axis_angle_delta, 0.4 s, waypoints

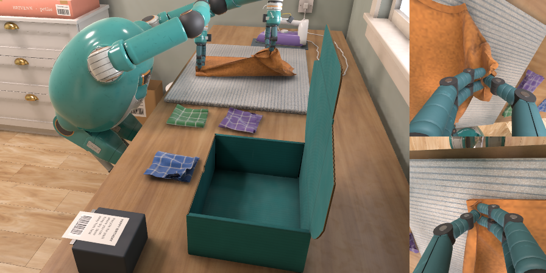R 361 134 824, 2 -27 -96, -10 96 -27, 0, tips 0 -4 146, 12 7 147, -12 5 146. L 658 141 915, 1 -26 -97, 26 -93 25, 0, tips 0 17 143, 12 5 144, -12 4 144. Base. Camera 706 -1322 1382, -19 83 -53, 98 22 0

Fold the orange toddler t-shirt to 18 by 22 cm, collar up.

right position: 0.0 0.2 -0.2; rotation: -0.98 -0.20 -0.02 0.8; thumb: 0.0 3.2 -2.2; index: 0.0 -2.6 -1.5; middle: 0.0 -2.4 -1.3
left position: 0.5 1.3 -2.2; rotation: -0.98 -0.22 -0.01 2.2; thumb: 0.0 -2.4 -1.2; index: 0.0 1.8 -1.2; middle: 0.0 1.6 -1.1
base: 0.0 0.0 0.0
